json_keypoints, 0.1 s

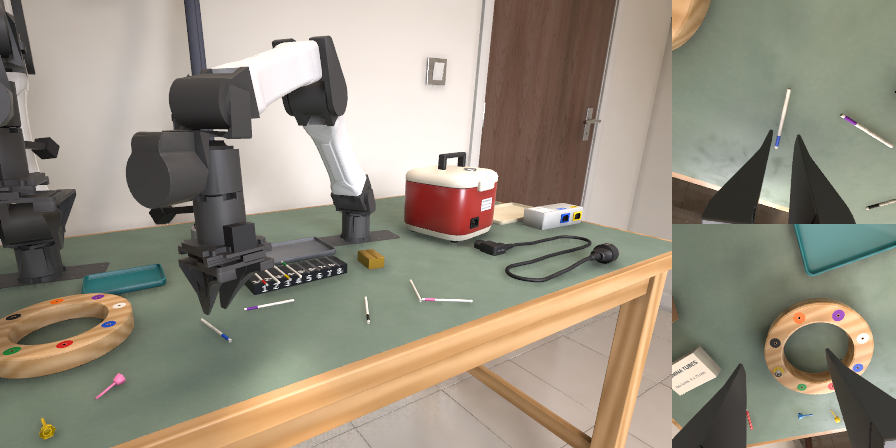R 253 -252 116, 2 -4 -100, -1 100 -4, 75. L 355 -32 39, 9 3 -100, -39 92 -1, 22. Camera 844 -53 276, -90 35 -27, 36 93 0
{"right": {"points": [251.0, -247.2, 236.2, 254.0, -299.3, 118.2, 252.7, -204.3, 114.5]}, "left": {"points": [343.3, -34.9, 158.8, 346.5, -12.6, 39.2, 362.9, -50.9, 39.7]}}

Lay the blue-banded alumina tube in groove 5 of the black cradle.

{"right": {"points": [251.3, -247.2, 236.3, 254.3, -299.4, 118.3, 253.0, -204.4, 114.6]}, "left": {"points": [346.6, -38.4, 156.1, 349.3, -15.9, 36.4, 365.9, -54.1, 36.9]}}
